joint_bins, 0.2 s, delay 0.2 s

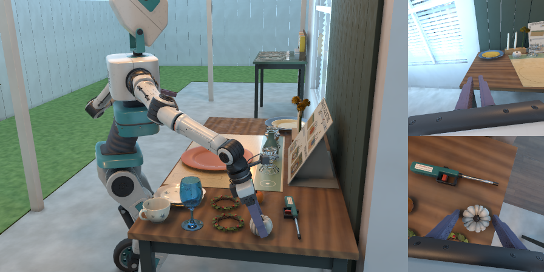R joints 6 85 -28 37 -60 57 -43, 315 -819 28, 35 -10 -93, -29 -96 -1, 91. L joints -42 18 66 122 -73 60 -57, 326 482 180, 94 -22 -27, -23 -97 0, 16. Torso joints 332. Base. Camera -148 -1844 679, 26 92 -31, 96 -28 -3

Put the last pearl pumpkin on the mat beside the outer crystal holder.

128 128 128 128 128 128 128 131 128 128 128 128 128 128 128 31 128 128 128 128
